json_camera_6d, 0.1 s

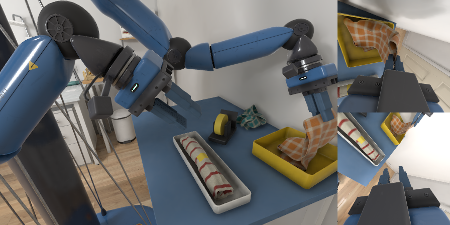R 34 6 314, 78 54 31, 62 -60 -51, 29. L 395 10 437, 28 96 -6, 29 -14 -95, 8. Base. Camera 397, -10 -90 -42
{"right": {"position": [0.034, 0.006, 0.314], "rotation": [0.086, -0.590, 0.802, 0.619, -0.600, -0.508], "gripper": 0.029}, "left": {"position": [0.395, 0.010, 0.437], "rotation": [0.916, -0.245, 0.319, 0.292, -0.139, -0.946], "gripper": 0.008}, "base": [0.000, 0.000, 0.000]}

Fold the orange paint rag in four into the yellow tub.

{"right": {"position": [0.034, 0.006, 0.313], "rotation": [0.086, -0.591, 0.802, 0.619, -0.600, -0.508], "gripper": 0.029}, "left": {"position": [0.399, 0.020, 0.432], "rotation": [0.912, -0.252, 0.324, 0.299, -0.134, -0.945], "gripper": 0.005}, "base": [0.000, 0.000, 0.000]}
